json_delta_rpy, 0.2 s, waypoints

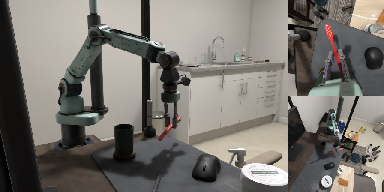R 156 435 90, -13 3 -99, 29 96 -1, 13. Camera 917 513 326, -96 -21 -19, -21 98 -1

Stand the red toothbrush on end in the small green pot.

{"arm": {"position": {"x": 13.3, "y": -24.4, "z": 36.0}, "rotation": {"roll": 3.1, "pitch": 11.4, "yaw": 1.8}, "grip": 0.00}}
